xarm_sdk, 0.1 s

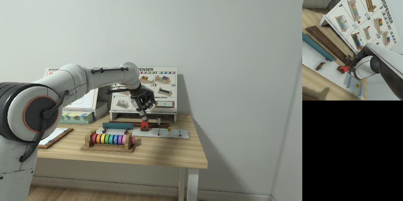R 771 -113 870, 10 -26 -96, 99 8 8, 0, tips 21 54 176, 23 75 179, 9 61 98, -14 57 88, -30 57 79. Base. Camera -17 -298 1169, 95 18 -25, 18 -98 -1
arm.set_servo_cartesian([771.2, -113.3, 869.5, 175.3, 15.7, 93.3])
arm.set_gripper_position(0)
arm.move_thumb(21.3, 54.2, 176.3)
arm.move_index(23.3, 74.7, 178.6)
arm.move_middle(8.7, 61.4, 98.2)
arm.move_ring(-13.7, 57.2, 87.5)
arm.move_little(-29.8, 56.9, 78.8)
base.move(0.0, 0.0, 0.0)

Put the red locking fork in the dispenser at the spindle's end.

arm.set_servo_cartesian([770.8, -113.5, 873.5, 175.3, 15.7, 93.3])
arm.move_thumb(23.4, 68.6, 171.5)
arm.move_index(26.3, 58.7, 172.5)
arm.move_middle(8.7, 61.4, 94.2)
arm.move_ring(-13.7, 58.2, 83.5)
arm.move_little(-29.8, 57.9, 75.8)
base.move(0.2, 0.1, 0.0)
